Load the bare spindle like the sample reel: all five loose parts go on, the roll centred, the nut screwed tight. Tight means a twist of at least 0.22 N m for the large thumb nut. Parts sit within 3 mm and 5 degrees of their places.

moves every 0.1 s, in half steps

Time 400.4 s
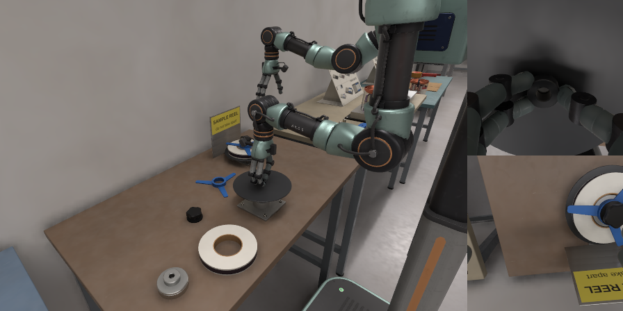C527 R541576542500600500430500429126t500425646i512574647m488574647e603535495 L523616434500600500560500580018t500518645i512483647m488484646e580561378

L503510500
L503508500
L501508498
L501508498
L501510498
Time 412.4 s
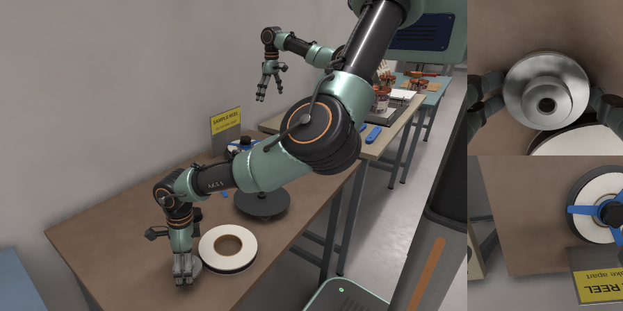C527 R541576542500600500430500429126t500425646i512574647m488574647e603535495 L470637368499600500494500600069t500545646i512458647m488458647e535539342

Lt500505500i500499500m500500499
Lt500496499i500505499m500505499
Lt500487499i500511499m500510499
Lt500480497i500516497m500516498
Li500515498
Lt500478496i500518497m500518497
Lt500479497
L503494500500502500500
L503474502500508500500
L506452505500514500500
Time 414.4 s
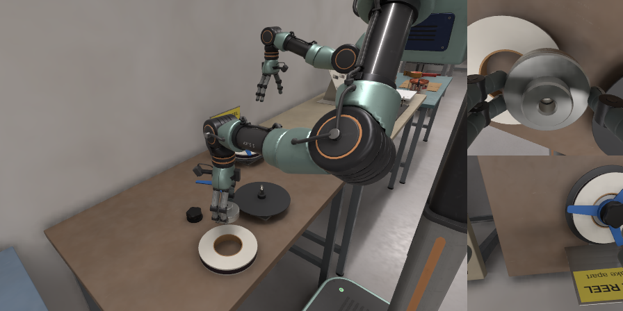C527 R541576542500600500430500429126t500425646i512574647m488574647e603535495 L496616400499600500530500595066t500544645i512461646m488461646e547544340

L567478583500518500500
L570480585501520498500
L570484585500520497500
L570488585498520499500
L564494578500518500500
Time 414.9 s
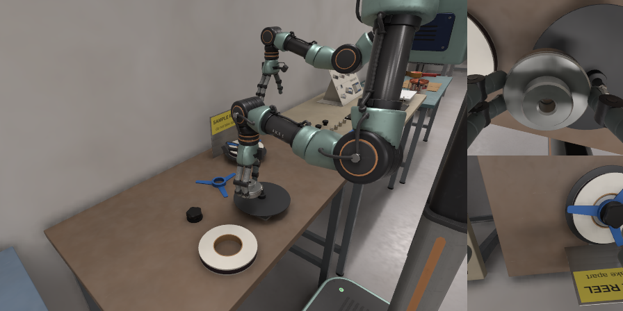C527 R541576542500600500430500429126t500425646i512574647m488574647e603535495 L513613422500600500546500589066t500544645i512461646m488461646e566559363

L558498566500518500500
L545504550500520500500
L528506532500518500500
L513504515500512500500
hold
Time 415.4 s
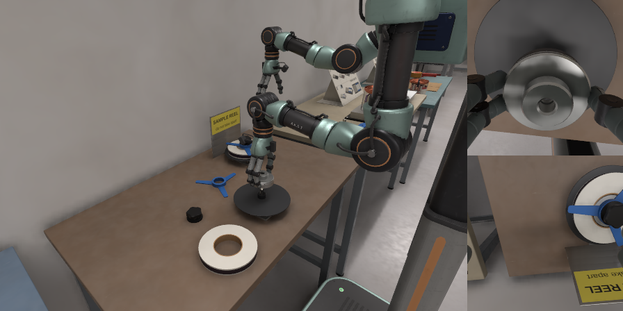C527 R542576543500600500430500429126t500425646i512574647m488574647e603535495 L523614434500600499559500581066t500544645i512461646m488461646e580561378

hold
hold
hold
hold
L504498498
L502500497
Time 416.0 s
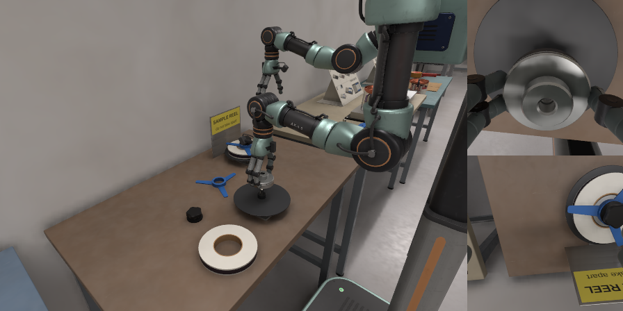C527 R541576543500600500430500429126t500425646i512574647m488574647e603535495 L523614433500600499559500581066t500544645i512461646m488461646e580561378

hold
hold
hold
L500498500502500501500
L500502500
L500506500
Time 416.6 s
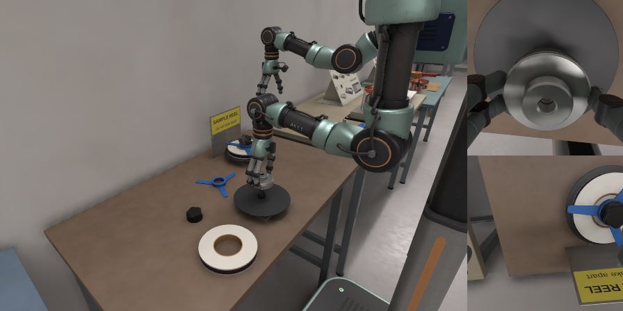C527 R541576542500600500430500429126t500425646i512574647m488574647e603535495 L522615433500600500559500581066t500544645i512461646m488461646e579561378

L501508498
L501508498
L503508500
L503508500
L503508500
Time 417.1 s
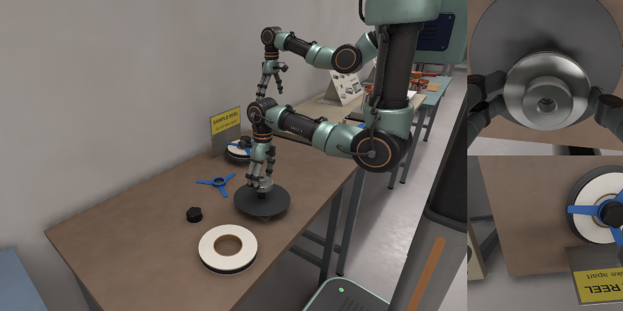C527 R541576542500600500430500429126t500425646i512574647m488574647e603535495 L522618433500600500559500581066t500544645i512461646m488461646e579561378

L501508498
L501508498
L501508498
L503508500
L503508500
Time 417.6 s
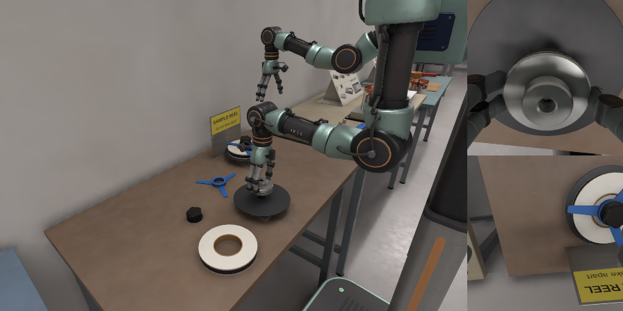C527 R541576542500600500430500429126t500425646i512574647m488574647e603535495 L522621433500600500559500581066t500544645i512461646m488461646e579561377

L503508500
L503506500
L501506498
L501508498
L501508498
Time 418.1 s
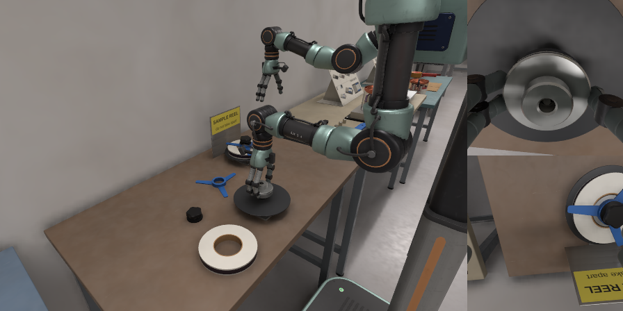C527 R541576542500600500430500429126t500425646i512574647m488574647e603535495 L522624433500600500559500581066t500544645i512461646m488461646e579561377

L503508500
L502508501
L502508501
L503508500
L501508498
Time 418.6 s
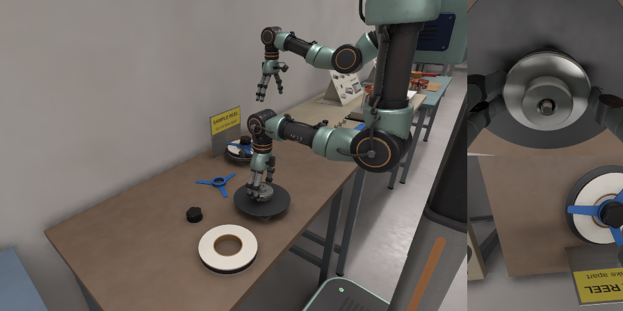C527 R541576542500600500430500429126t500425646i512574647m488574647e603535495 L522626433500600500559500581066t500544645i512461646m488461646e579561378

L500508500
L500508500
L503508500
L503506500
L501496498
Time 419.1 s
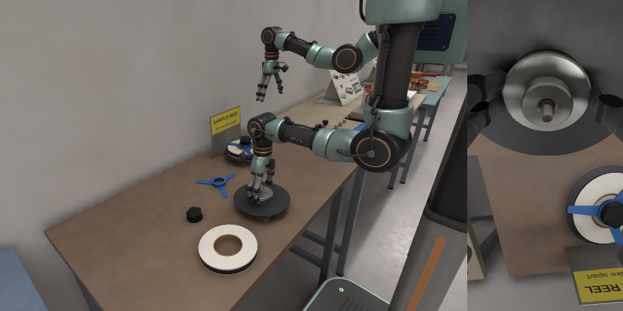C527 R542576542500600500430500429126t500425646i512574647m488574647e603535495 L522629433500600500559500581066t500544645i512461646m488461646e579561378

hold
hold
L502498501
hold
hold
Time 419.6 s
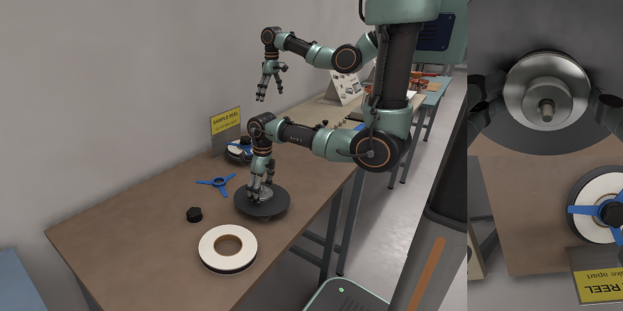C527 R542576542500600500430500429126t500425646i512574647m488574647e603535495 L522628433500600500559500581066t500544645i512461646m488461646e579561378

Lt500483498i500514498m500514498
Lt500494500i500505500m500505500
Lt500501500i500499500m500499500
L503494500
L503474500t500502500i500498500m500499500
L501452498t500503500i500498500m500498500
L497432490t500507500i500492500m500491500
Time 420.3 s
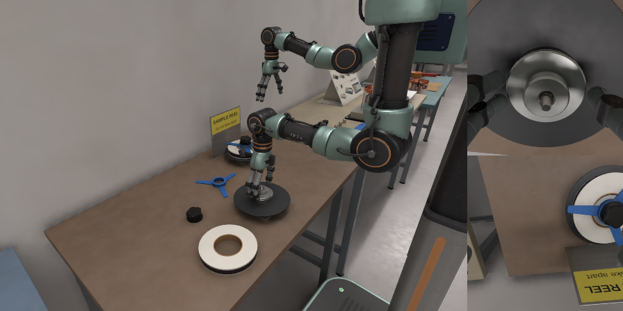C527 R541576543500600500430500429126t500425646i512574647m488574647e603535495 L522624434500600500559500581071t500546645i512458647m488459647e579561378

L493426479t500514500i500484500m500483500
L480440457t500521500i500480500m500477500
L466468436t500521500i500478500m500478500
L455492414t500516500
L449504402t500507500i500491500m500491500
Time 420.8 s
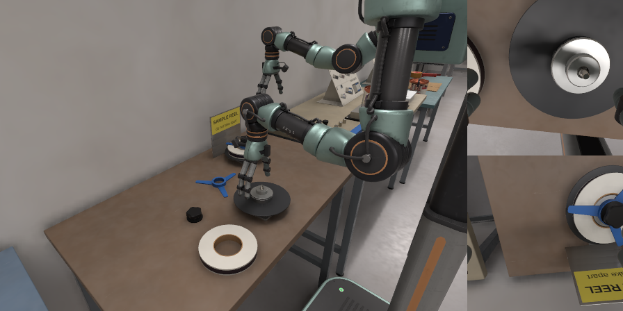C527 R542576543500600500430500429126t500425646i512574647m488574647e603535495 L516612421500600500559500580123t500572646i512432647m488431647e569559362

L446514397t500503500i500494500m500495500
L448518401
L450526405
L452534409
L459542420
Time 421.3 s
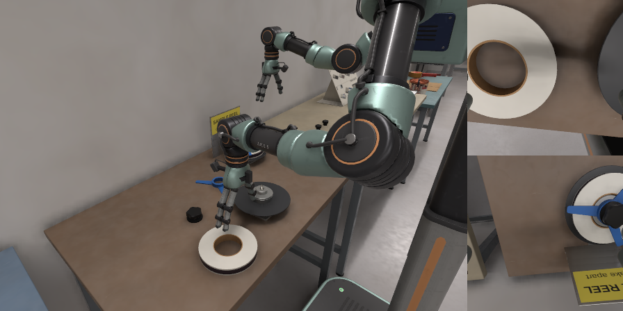C527 R541576542500600500430500429126t500425646i512574647m488574647e603535495 L502618396500600500559500581126t500575646i512426647m488426647e550542335

L466546430
L477540449
L483530466
L492514484
hold
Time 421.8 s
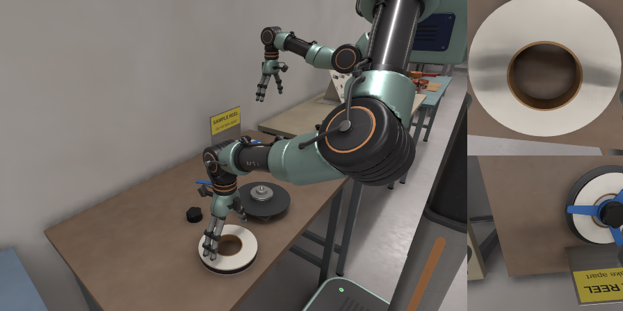C527 R541576542500600500430500429126t500425646i512574647m488574647e603535495 L495628384500600500559500581126t500575646i512426647m488426647e547538332

L503498500
hold
Lm500499500
L503498500t500505498i500496498m500495498
Lt500514491i500486492m500486492
Lt500523484i500477486m500478486
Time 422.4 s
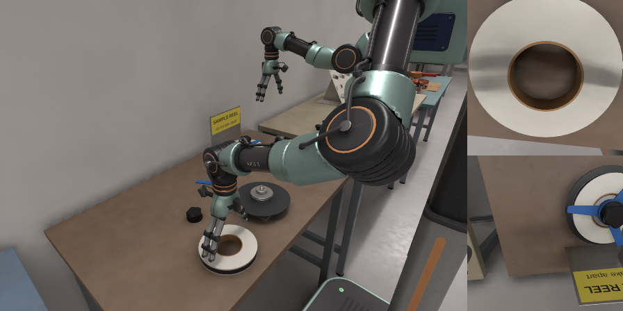C527 R541576542500600500430500429126t500425646i512574647m488574647e603535495 L495628384500600500559500581126t500583641i512418643m488418643e547538332

Lt500522483i500476484m500476484
Lt500515487
Lm500491493
Li500497497
hold
L503500500t500496503i500504502m500504502
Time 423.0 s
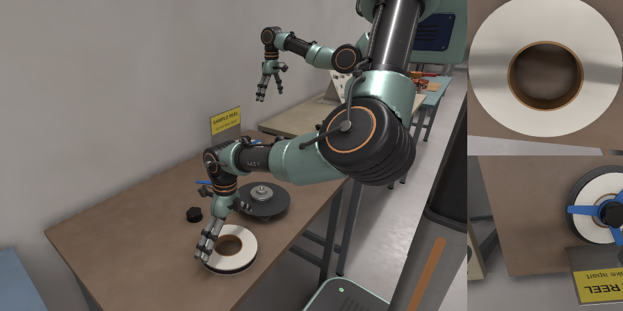C527 R541576542500600500430500429126t500425646i512574647m488574647e603535495 L495628384500600500559500581126t500602626i512398629m488398629e547538332

L503510500t500498502i500501501m500501501
L503524500t500494504i500504503m500504503
L503536500t500499501i500501501m500501501
L503540500t500495504i500505504m500505504
L503534500t500500501i500501500m500502500
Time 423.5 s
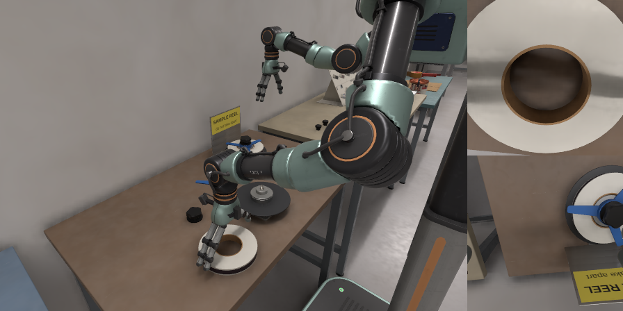C527 R541576542500600500430500429126t500425646i512574647m488574647e603535495 L495635384500600500559500580126t500597629i512402632m488402632e550543337

L503524500t500498501m500501500
L501512498t500498502i500500499m500500499
L503504500t500490509i500509506m500509506
L503500500t500490508i500512508m500513508
Lt500493505i500512508m500512508
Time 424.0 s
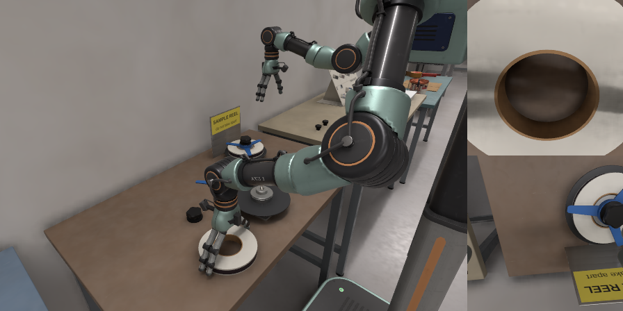C527 R541576542500600500430500429126t500425646i512574647m488574647e603535495 L495639384500600500559500581126t500590637i512409636m488410636e551545339

Lt500497502i500508505
Lt500496502i500503501m500501500
Lt500489506i500507503m500505502
Lt500482508i500511505m500510504
Lt500480509i500514506m500512505
hold
L503494500t500483508
L503474500
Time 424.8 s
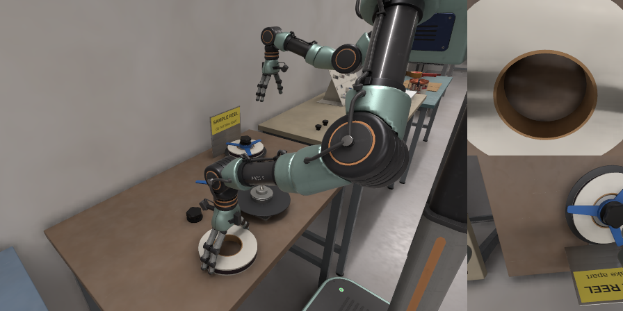C527 R541576542500600500430500429126t500425646i512574647m488574647e603535495 L495638384500600500559500581126t500586638i512414639m488415639e551545339

L503448502
L507422511
L516408522
L528416545
L541434568
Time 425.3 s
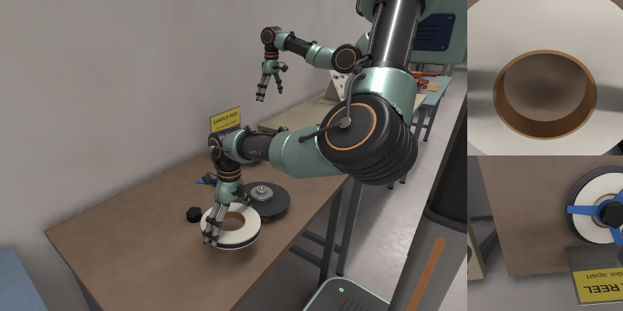C527 R541576542500600500430500429126t500425646i512574647m488574647e603535495 L499620390500600500559500581126t500586639i512414639m488415639e546537331

L552456586
L555470596
L560480602
L560488602
L560494602
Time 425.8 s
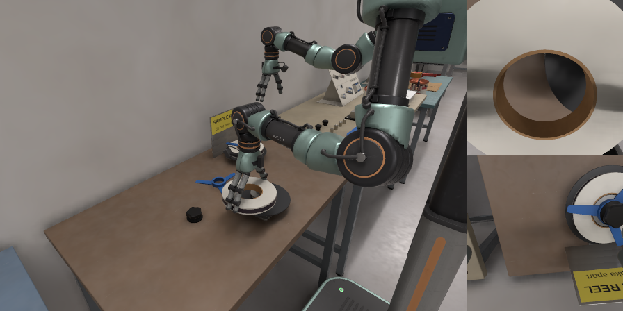C527 R541576542500600500430500429126t500425646i512574647m488574647e603535495 L513614415500600500559500581126t500586639i512414639m488415639e562554351

L558498598
L550508585
L541520568m500512506
L528532542
L515534520
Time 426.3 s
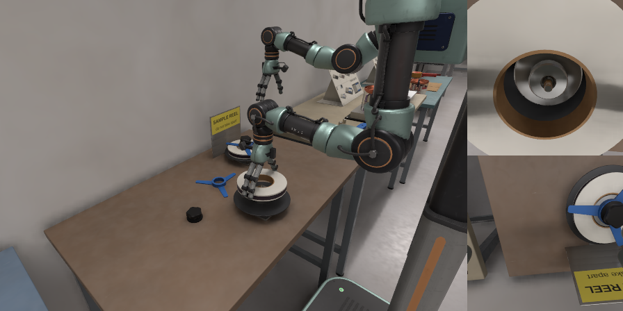C527 R542576543500600500430500429126t500425646i512574647m488574647e603535495 L523620433500600500559500581126t500586639i512414639m488414639e579561377

L505520504
hold
hold
hold
L503498500
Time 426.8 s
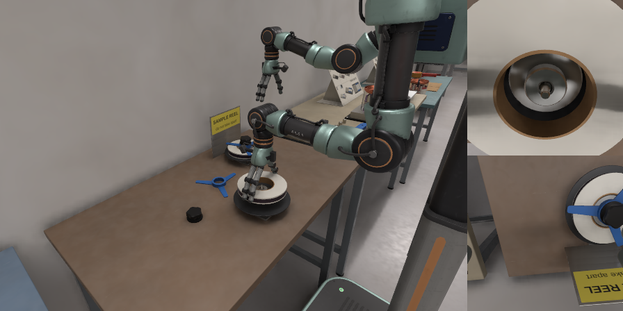C527 R541576542500600500430500429126t500425646i512574647m488574647e603535494 L523622433500600500559500581126t500586639i512414639m488414639e580561378

L500502500
L500504500
L500506500
L503506500
L503506500
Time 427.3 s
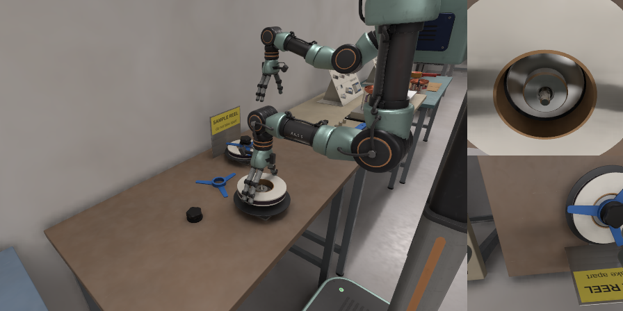C527 R541576542500600500430500429126t500425646i512574647m488574647e603535495 L522624433500600500559500581126t500586639i512414639m488414639e580561378

L503508500500502500500t500484507i500515507m500513506
L501508498
L501508498
L501506498
L503506500
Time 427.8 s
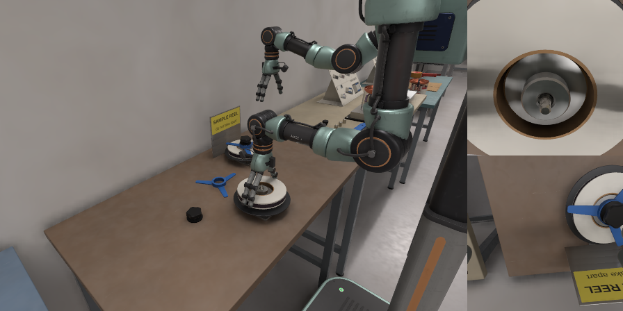C527 R541576542500600500430500429126t500425646i512574647m488574647e603535495 L522627433500600500560500580126t500586639i512414639m488415639e579561378

L503506500
L503508500
L501508498
L501508498
L501506498
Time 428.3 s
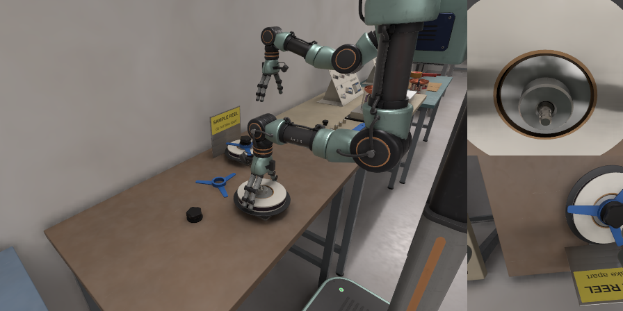C527 R541576542500600500430500429126t500425646i512574647m488574647e603535495 L522630433500600500560500580126t500586639i512414639m488415639e579561378

L503506500
L503504500
L503496500
hold
hold
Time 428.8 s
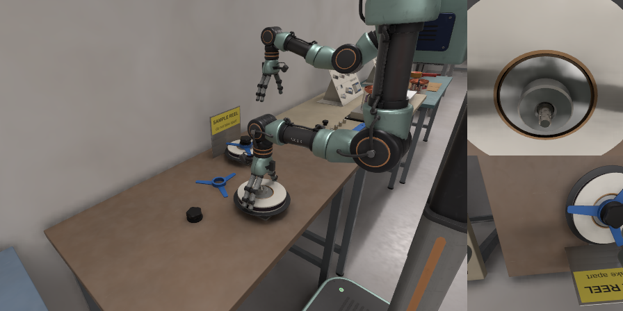C527 R541576542500600500430500429126t500425646i512574647m488574647e603535495 L522630433500600500560500580126t500586638i512414639m488415639e579561378

hold
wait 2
Lt500487506i500511505m500510504
Lt500495502i500504502m500504502
Lt500501500i500499500m500499500
L503492500t500502499i500498499m500498499
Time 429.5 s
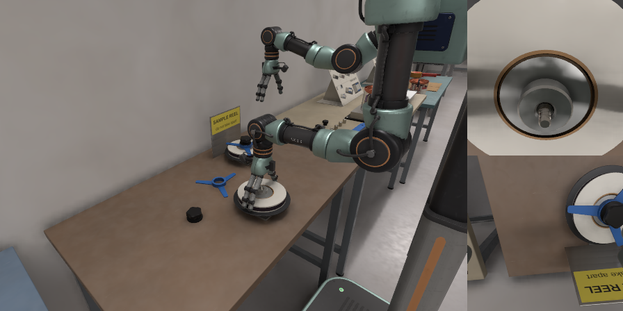C527 R541576542500600500430500429126t500425646i512574647m488574647e603535495 L522630433500600500560500580126t500588637i512413639m488413639e579561378

L503474500t500503498i500497498m500497498
L501454498500498500500t500504497i500496497m500496497
L499432502500496500500t500509492i500490493m500490493
L492422507500492500500t500495504i500506504m500505503
L474434523500490500500t500487509i500514510m500513509
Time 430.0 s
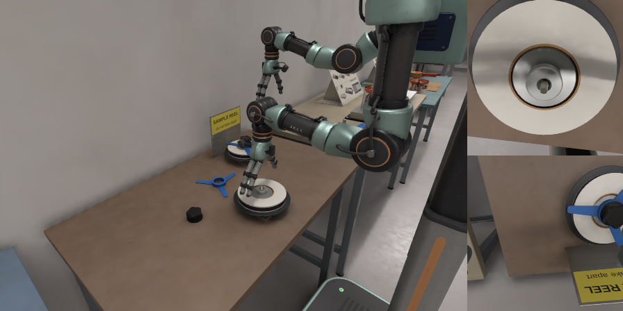C527 R542576542500600500430500429126t500425646i512574647m488574647e603535495 L521615435500600501557500582126t500591635i512409637m488410636e579561378

L458458538498488499500t500488509i500510507m500511508
L440486554498488499500t500486508i500510506m500512508
L427506567500490500500t500488504i500514504m500513504
L423520572500490500500t500489503i500515504m500514504
L423524572502488501500m500512501
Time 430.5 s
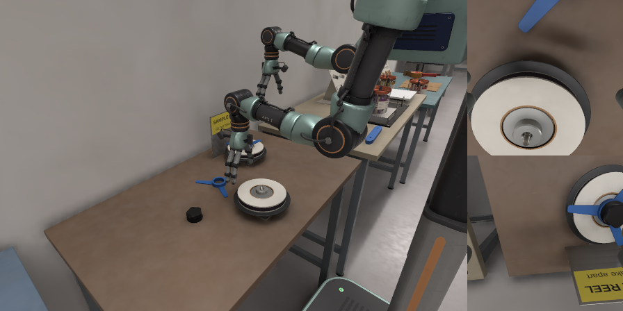C527 R541576543500600500430500429126t500425646i512574647m488574647e603535495 L504615450501600499548500588124t500571645i512430646m488431647e563560393

L426532569502488501500t500498500i500511500m500512500
L430540564502490501500t500499500i500512500m500512500
L438544556502490501500t500496500i500512500m500512500
L449544546502490501500t500489500i500512500m500512500
L463536534502488501500t500489500i500513500m500512500
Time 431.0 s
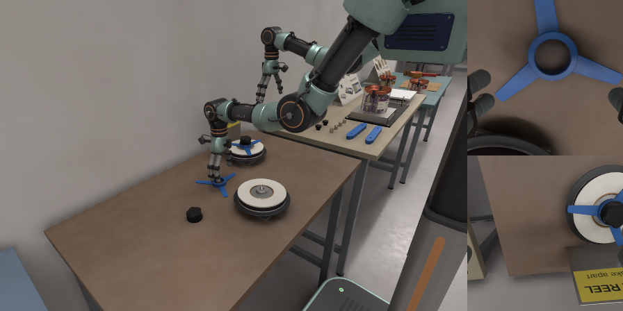C527 R541576543500600500430500429126t500425646i512574647m488574647e603535494 L487626465501600500540500592098t500563646i512447646m488449647e544551410

L477524523500490503500t500490500i500511500m500505500
L490512510500494503500t500491500i500505500m500505500
Lt500491500i500503500m500503500
Lt500490500
Lt500501500i500503500m500502500
